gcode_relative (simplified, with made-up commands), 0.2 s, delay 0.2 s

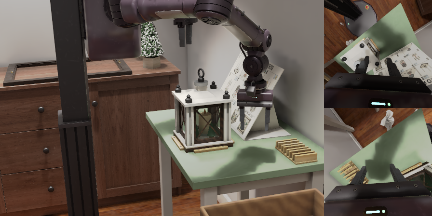R 461 -289 133, 0 0 -100, -89 45 0, 66. L 336 92 355, 0 0 -100, 64 77 0, 50. Base. Camera -124 -1646 682, 19 93 -31, 98 -21 -4

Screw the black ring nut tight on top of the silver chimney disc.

M2
